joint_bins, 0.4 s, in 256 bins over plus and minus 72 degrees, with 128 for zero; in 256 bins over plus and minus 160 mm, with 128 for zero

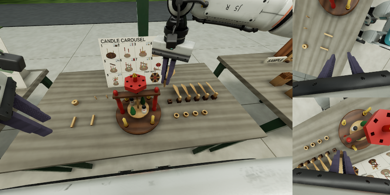R joints 107 31 -95 94 -74 93 -85, 466 -126 204, -1 0 -100, 53 85 0, 11. L joints 120 77 -98 134 -70 100 -2, 300 299 206, 0 0 -100, -86 -50 0, 45. Torso joints 297. Base. Head -6 52. Camera 145 -7 500, 62 -6 -78, -10 -100 0

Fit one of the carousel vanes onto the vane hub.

143 112 133 118 142 136 188 1 128 128 128 128 128 128 128 90 128 128 128 128 128 128
